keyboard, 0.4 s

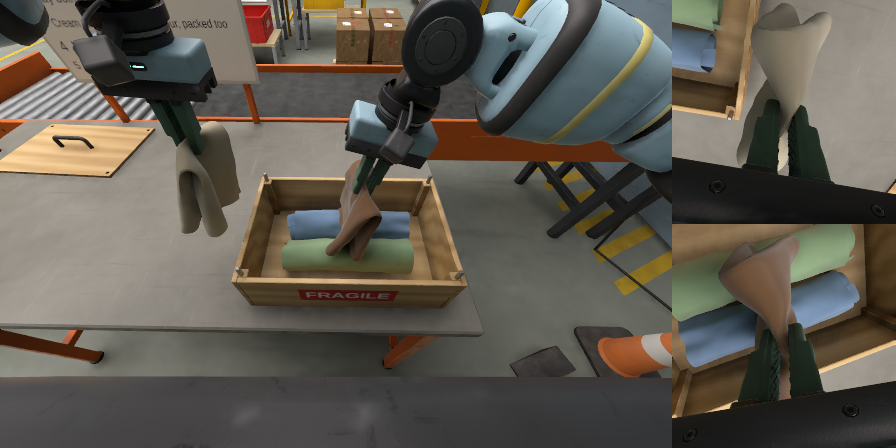R 45 279 288, -27 96 0, -96 -27 2, 9. L -207 204 297, -7 100 0, -100 -7 1, 9. Base. Head 0 53. Camera 479, 0 80 60, 100 0 0

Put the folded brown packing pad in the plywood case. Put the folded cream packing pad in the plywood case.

R> d31 f18 j3 x3 L> x3
